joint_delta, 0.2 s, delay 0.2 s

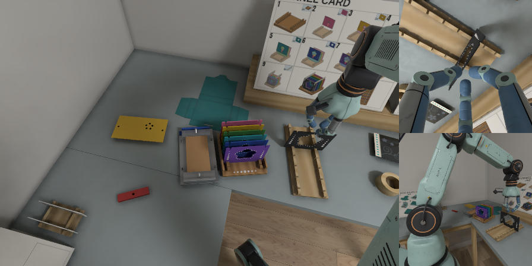R joints 55 11 103 10 60 -18, 263 -361 131, 0 -1 -100, 75 -66 1, 13, tips 0 -14 147, 12 7 146, -13 7 146. Torso joints 155. Base. Camera 168 127 638, 45 -32 -83, -58 -81 0

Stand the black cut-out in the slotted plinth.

R496514521503465497505t500498500i503501500m498501500 B500500500
